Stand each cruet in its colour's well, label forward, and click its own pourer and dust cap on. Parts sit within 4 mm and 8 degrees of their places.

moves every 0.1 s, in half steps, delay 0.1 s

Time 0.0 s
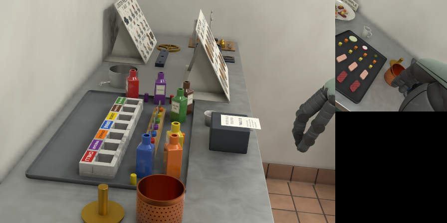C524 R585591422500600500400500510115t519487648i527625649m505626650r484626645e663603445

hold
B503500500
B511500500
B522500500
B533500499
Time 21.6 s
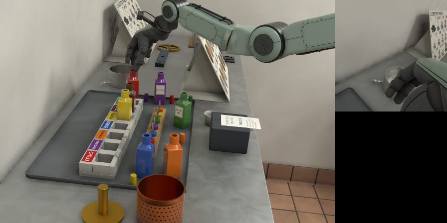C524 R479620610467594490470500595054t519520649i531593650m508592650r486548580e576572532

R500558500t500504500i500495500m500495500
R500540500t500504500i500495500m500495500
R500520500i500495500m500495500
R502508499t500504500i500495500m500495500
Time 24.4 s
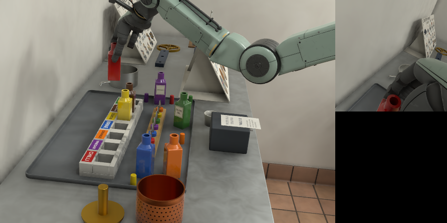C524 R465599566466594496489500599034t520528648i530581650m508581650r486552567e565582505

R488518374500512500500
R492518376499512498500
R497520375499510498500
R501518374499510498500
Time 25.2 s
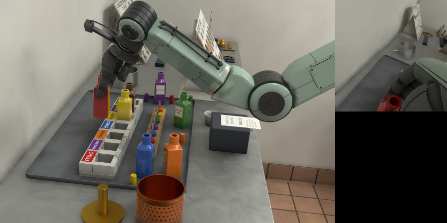C524 R465607511465594502505500600034t519528648i530581650m508581650r486552567e566592474

R523536393499506498500
R521544412499504498500
R514544445499504498500
R506538475
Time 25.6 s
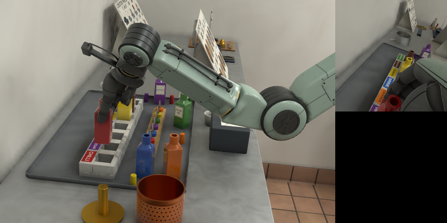C524 R470615489466594504510500600034t519528648i530581650m508581650r486552567e570597464

R504522495
R502508499
hold
hold
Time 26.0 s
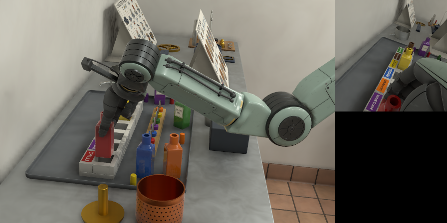C524 R471620488466594503511500599034t519528648i530581650m508581650r486552567e571598464

R500498500
hold
R500504503
R500514503
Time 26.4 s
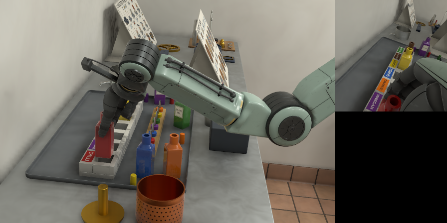C524 R470620488466594503510500599034t519528648i530581650m508581650r486552567e571598464

R501526502
R503532500
R502530499
R500526500
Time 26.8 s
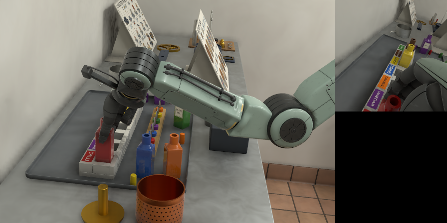C524 R471626488466594503510500599034t519528648i530581650m508581650r486552567e572600464

R502516499
R502506499
hold
hold
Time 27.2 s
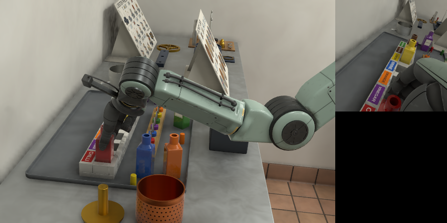C524 R471628488466594503510500599034t519528648i530581650m508581650r486552567e573600464

Rt500509498i500496499m500495498
R498498501t499500500i500499500m500499500
Rt500499500i500501500m500501500
R500494500
R500480500t501500500i500502500m500501500
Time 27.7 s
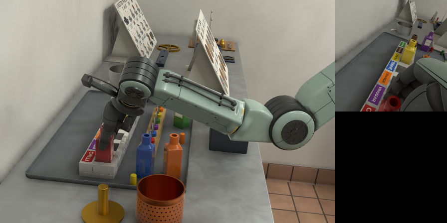C524 R470628488466594503510500599037t518526648i530582650m508582650r486552567e573600464

R503460500500498500500m500501500
R513440500501484494500t500496500i500505500m500506500r500500501
R524434499500468487500t500496500i500506500m500507500r500498505
R538452497501454482500t500497500r500499506
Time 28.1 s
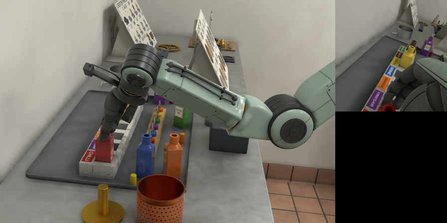C524 R472618488469595501502500600042t519524648i531585650m508586650r486552568e573600465

R549478496503442478500t501499500i500503500r500499506
R552492493505436476500r500499506
R554498492508436477500r500498505
R554502492512440479500r500498505
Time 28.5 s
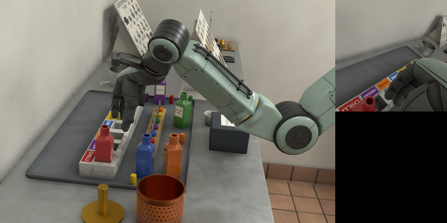C524 R484613486486599494458500591048t519522648i531590650m508590650r487550576e580607468

R551504492512446483500
R541506492509462488500
R528510494506478491500
R513508498502488496500
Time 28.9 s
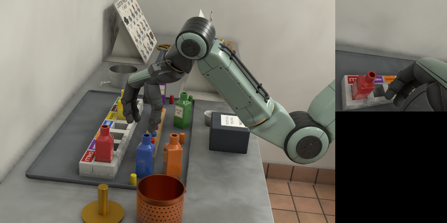C524 R495614485499600499430499571048t519522648i531590650m508590650r487548580e586612469

hold
hold
hold
R500514500t500501500i500499500m501498500
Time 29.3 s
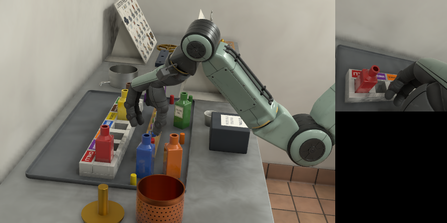C524 R496615485500600500427500568048t519522648i531590650m508590650r487548580e587613470

R500530500t500505500i500495500m501495500
R500536500m500494500
R500532500t500504500i500495500m500494500
R500522500t500504500i500495500m500494500
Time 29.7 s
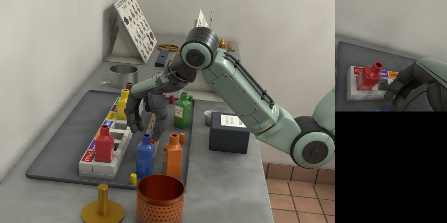C524 R496621484500600500427500569039t520526648i531585650m508584650r487548580e590615470

R500512500i500495500m500494500
Rt500503500i500495500m500494500
R501502502t500504500i500495500m500494500
Rt500504500i500495500m500494500
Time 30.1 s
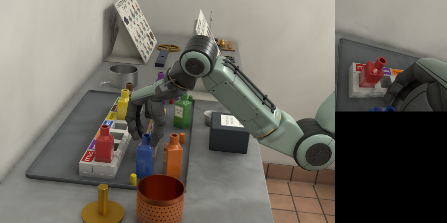C524 R495624484500600500427500569029t520530649i531579650m508577650r487548580e591616470

R500500500t500504500i500495500m500494500
Rt500504500i500495500m500494500
Rt500504500i500495500m500494500
Rt500504500i500495500m500499499
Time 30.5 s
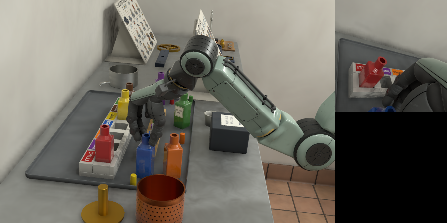C524 R495624485500600500427500569019t520534649i531573650m508570651r487548580e591616470

Rt499500500i500495500m500500499
Ri500494500
Rt500505499i500498499m500496499
Rt501513497i499497498m499493498r500500497
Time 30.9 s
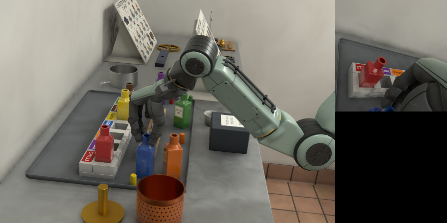C524 R495624485500600500427500569017t519534649i531568651m508570650r487548580e591616470

Rt502515497i499497498m499493498r500500496
Ri499496498
R500498500i499495498m500493497r500500497
R500494500i499494498r500500497
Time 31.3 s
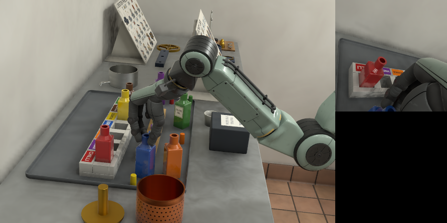C524 R496624485500600500427500569013t521537649i531569650m508569650r487548576e591616470

R498476501502494499500t500511497r500500497
R498458507502484499500r500501497
R491440524500462500500t500513496m499492497r500501497
R483432545497442500500t500514496i498493498r500501497
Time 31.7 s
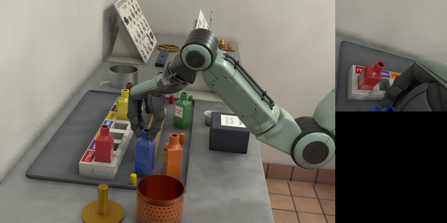C524 R495617486500600501421500561013t521537649i531569650m508569650r487549572e588613472

R475442564497434500500t500516495m500491496r500501497
R471464574498430501500t500516495i498492497r500501497
R469480576498428501500r500501498
R469488573498428501500t499516495r500502499
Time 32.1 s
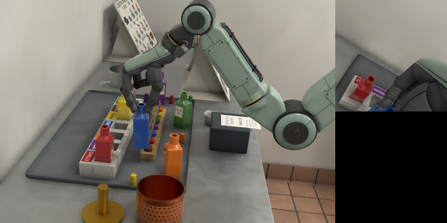C524 R489607500501600500401501515013t521537649i530569650m509569650r486550568e581606488

R471494572498432501500
R473498570498436501500
R475500564498442501500
R478500554498450501500
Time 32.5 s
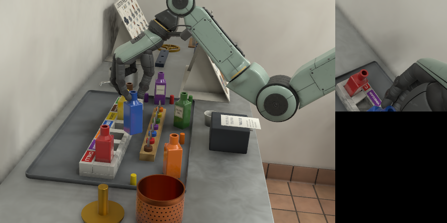C524 R483606515501600500407501464013t520537649i530569650m509569650r486552568e574594504

R480500550500456503500
R482500546500462503500
R484504539498470501500
R486506535500474500500
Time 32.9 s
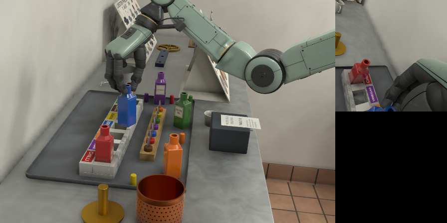C524 R479607526501600500423500436013t520537649i530569650m509569650r486552568e568581513

R485506534501476502500
R487504532501478502500
R490514527500480500500
R492522519500484500500
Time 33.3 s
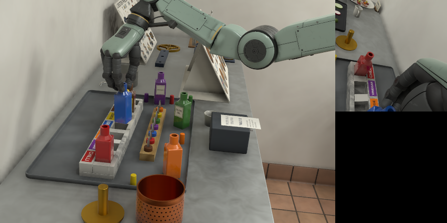C524 R476609533501600500436500423013t520537649i530569650m509569650r486552568e563566519

R497516510500490500500
R500504503
hold
hold
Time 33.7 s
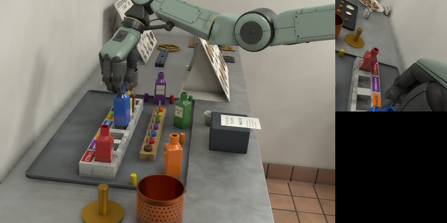C524 R475612535501600499441500419013t520537649i530569650m509569650r486552568e562562520

R503502498502492503500
R505502496503484508500
R505502496502480509500
R505502496500480507500
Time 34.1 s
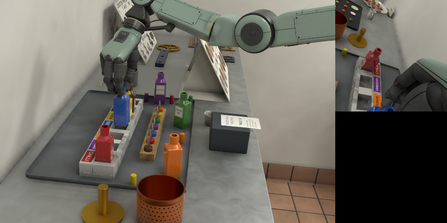C524 R475612534497600501448499415013t520537649i530569650m509569650r486552568e563563520

R503508498501488504500
R501516502
R500526500
R500530500
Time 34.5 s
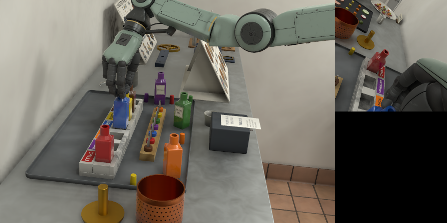C524 R476615534494600501455498411013t520537649i530569650m509569650r486552568e562562520

R500528500t499517495i499493498
R500520500
R500510500
hold
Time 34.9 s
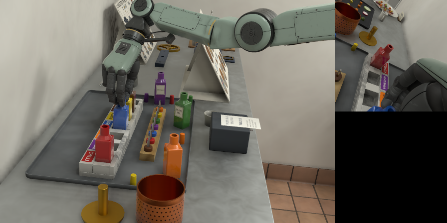C524 R476621534494600501455498411013t520537649i531569650m509569650r486552568e562562521

hold
Rt499513496i499495498m499493496
R500500500t500504499i500498499m500497499
Rt500499500i500501500m500501500
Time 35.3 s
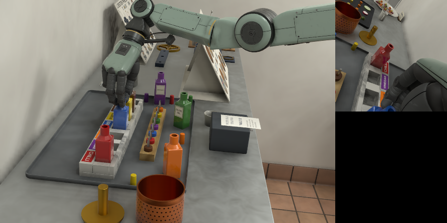C524 R476621534494600501455498411013t520536649i531569650m509569650r486552568e562562521

R500494500
R503478500i500501500m500501500
R506462501501502502500t500499500i500501500m500501500
R516466508502502503500t500497500i500503500m500503500
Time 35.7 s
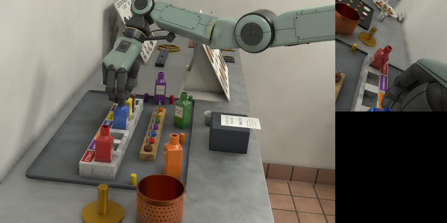C524 R476616534494600501454498411017t520535649i531570650m509571651r486552568e563564520

R529482516504504505500t500494500i500509500m500508499r500498503
R536488518505504506500t500492500i500512500m500512499r500497507
R536490518505504506500t500490500i500513500m500513500r500497508
R535488516502504506500t500490500i500512500m499512500r500498507
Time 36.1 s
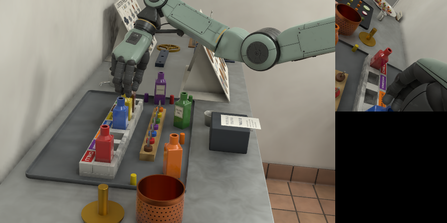C524 R483612538489599505451499413036t520527649i531582650m509582650r487549574e570577520

R542490519503504508500t500489500i500511500m499511500r500499505
R552496526507506510500i500508500m500508500
R560500530508510511500t500496500m500505500r500500502
R566500531510510513500t499500500
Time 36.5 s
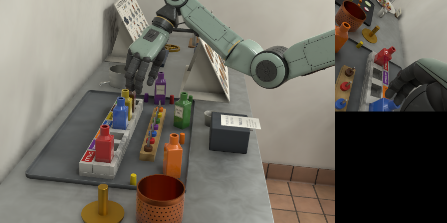C524 R493611544481598511447499415058t520516649i531593650m508593650r487548579e579590521

R572502536511510514500t500502500
R581502542512512516500
R588504544513512518500t500501500
R591512545515510516500
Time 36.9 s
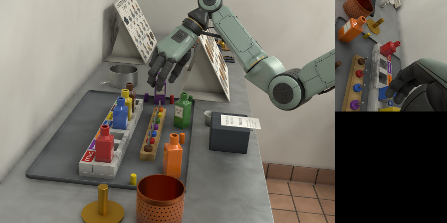C524 R511611553470593522440499420057t519518649i531594650m508594650r487548579e595604520

R576520538511510512500
R545526524506506505500
R518526511504502502500
hold
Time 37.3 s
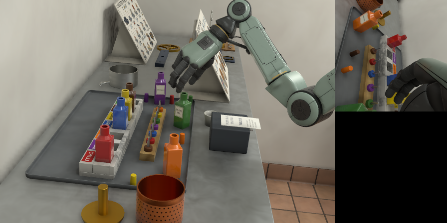C524 R522616559465589529436500423057t519518649i531594650m508594650r487548579e605611517

hold
R500500500
hold
R500512500t500503500i500497500m500497500
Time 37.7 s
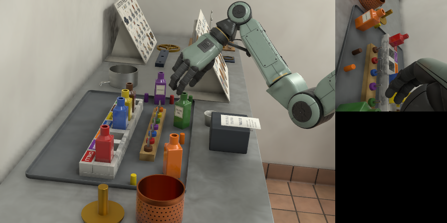C524 R522616560465589529436500423057t519518649i531594650m508594650r487548579e605612517

R498538501500496500500t500505500i500495500m500495500
R498556501t500505500i500495500m500495500
R501560502500498500500t500505500i500495500m500495500
R503550500t500504500i500495500m500495500
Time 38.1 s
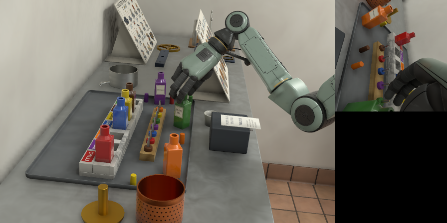C524 R522627560465589528437500422046t520523649i531588650m508589650r487548579e608614514

R502534499t500504500i500495500m500495500
R499516498t500504500i500495500m500495500
R499506498t500505500i500495500m500495500
Rt500500499i500495500m500495500
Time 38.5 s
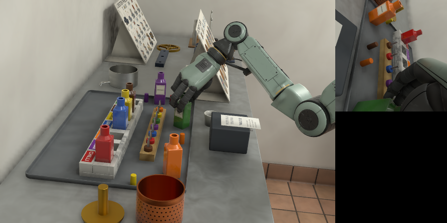C524 R522632560465589528438500422037t519527649i531582650m508583650r487548579e609615513

Rt500503499i500499499m500499499
Rt501511498i499496499m500496498r500500498
Rt502520496i499494498m500494497r500500496
Rt502521495i499492498m500492497
Ri499491498m500491497r500500496
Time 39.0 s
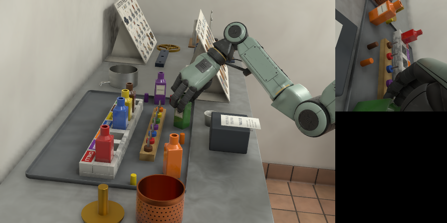C524 R522632560465589528438500422034t520528648i531582650m508582649r487548577e609616513

Rr500500497
R500490500500502500500i499490498m499491497r500500497
R500470500500506500500r500501497
R494448512500514500500
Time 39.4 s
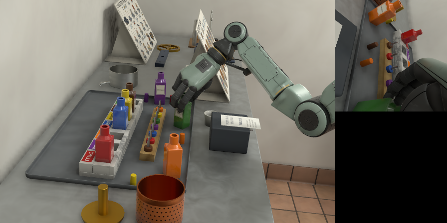C524 R522630560465589529437500423034t520529648i531582650m508582649r487548573e609615513

R485428534500528500500r500501497
R469426556500540500500
R451440571500548500500r500501497
R432456576500554500500
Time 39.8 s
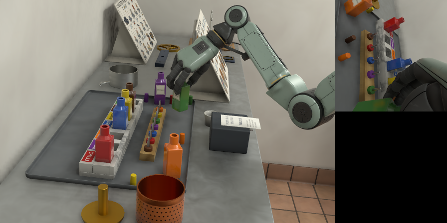C524 R517616569473589536420500440034t520529648i531582650m508582649r487549569e602608519

R414470569501560502500
R398482551503560500500r500502499
R388494527503556500500
R388510507504550502500
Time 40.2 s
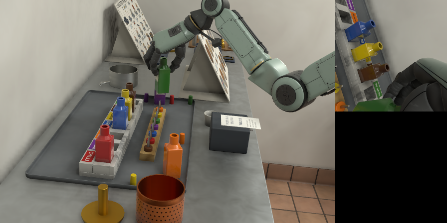C524 R498610583492590543402501481034t520529648i531582650m508582649r486551567e587597520

R402530493504540502500
R430538487504528502500
R464538489504518502500
R489530496502510503500
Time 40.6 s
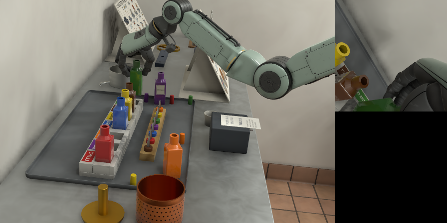C524 R480617582505589545400501508034t520529648i531582650m508582649r486552567e577591515

R499516498
hold
hold
R502510499
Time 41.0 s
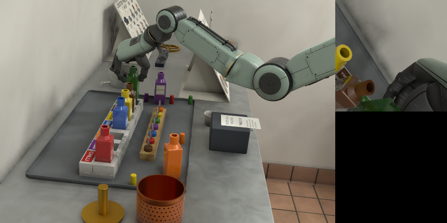C524 R480620582505589545401500511034t520529648i531582650m508582649r486552567e577592514

R502522499
R502530499
R500532500
R500528500t500518496
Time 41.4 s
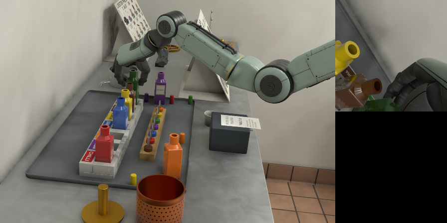C524 R480625582505589545401500511034t520529648i531582650m508582649r486552567e579594513

R502522499
hold
R502502499
hold
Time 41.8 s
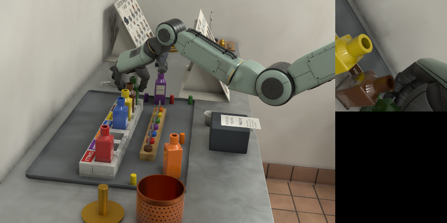C524 R480629582505589545401499511034t519529648i531581650m508582649r486552567e579595513

hold
Rt501510498i499495499m500496499
R500500500t501500500i500500501m500499500
R500498500t500499500i500501500m500501500
R500494500
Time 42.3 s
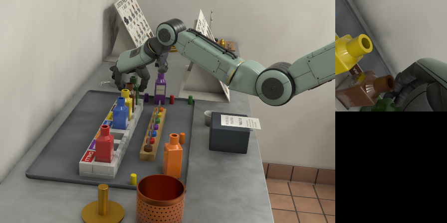C524 R480628582504589545401499511037t519527649i531582651m508583650r486552567e579595513

R500476500t499500500i500501500m500501500
R501448502500498500500t500499500i500501500m500501500
R510414510494488499500t500495500i500505500m500505500r500500501
R524398525489478498500t500496500i500507500m500506500r500498505
